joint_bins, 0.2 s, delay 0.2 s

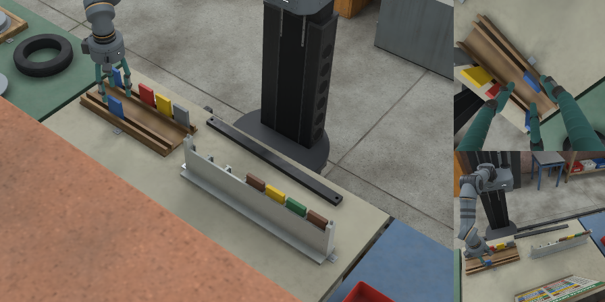R joints 1 17 61 67 -15 61 56, 671 -144 915, 0 1 -100, 100 -1 0, 68. Torso joints 843. Base. Camera 1607 1112 2254, -52 -45 -73, -64 77 -2

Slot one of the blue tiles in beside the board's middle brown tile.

128 128 128 129 128 127 128 135 128 128 128 128
